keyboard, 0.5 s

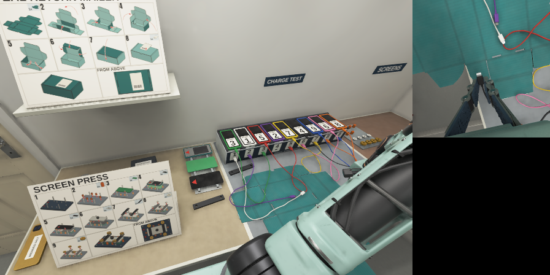R 564 624 348, 0 100 1, -27 0 96, 15. Base. Camera 699, 0 65 76, 100 0 0

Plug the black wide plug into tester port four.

> a57 r24 w92 e34 x15
